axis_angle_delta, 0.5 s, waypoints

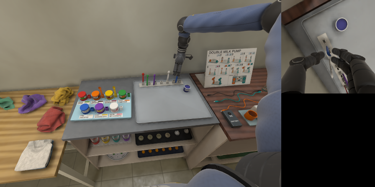R 838 -527 116, -8 0 -100, -77 63 6, 20, tips 0 -22 176, 15 21 178, -15 21 178. Base. Head -15 46. Camera 135 -29 719, 67 -18 -72, -26 -97 0

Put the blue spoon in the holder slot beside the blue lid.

position: 0.0 0.0 -2.1; rotation: 0.19 -0.98 0.10 0.3; gripper: 2.0; thumb: 0.0 0.0 0.0; index: 0.0 0.0 0.0; middle: 0.0 0.0 -0.1
base: 0.0 0.0 0.0
